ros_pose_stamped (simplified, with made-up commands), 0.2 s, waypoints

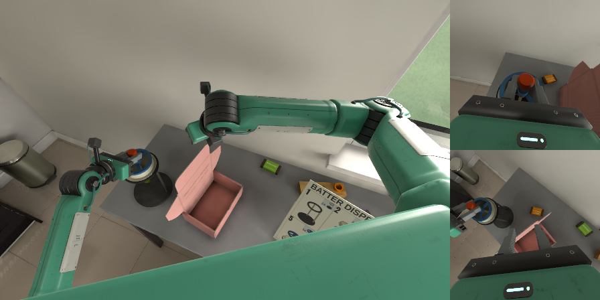R 540 -32 370, 45 21 -87, 31 -95 -8, 42. L 603 207 260, 73 -43 -53, -51 -86 -1, 31. Base. Head -12 54. Camera 123 -15 868, 58 -12 -81, -21 -98 0
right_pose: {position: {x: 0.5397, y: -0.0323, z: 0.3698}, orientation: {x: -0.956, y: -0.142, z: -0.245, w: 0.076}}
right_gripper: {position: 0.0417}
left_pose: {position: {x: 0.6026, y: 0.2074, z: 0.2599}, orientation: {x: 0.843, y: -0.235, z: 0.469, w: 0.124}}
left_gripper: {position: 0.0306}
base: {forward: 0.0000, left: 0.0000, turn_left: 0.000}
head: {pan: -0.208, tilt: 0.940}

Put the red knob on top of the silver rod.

right_pose: {position: {x: 0.5408, y: -0.0320, z: 0.3696}, orientation: {x: -0.956, y: -0.142, z: -0.245, w: 0.076}}
left_pose: {position: {x: 0.6034, y: 0.2068, z: 0.2578}, orientation: {x: 0.848, y: -0.236, z: 0.459, w: 0.122}}
left_gripper: {position: 0.0211}
base: {forward: 0.0000, left: 0.0001, turn_left: 0.000}
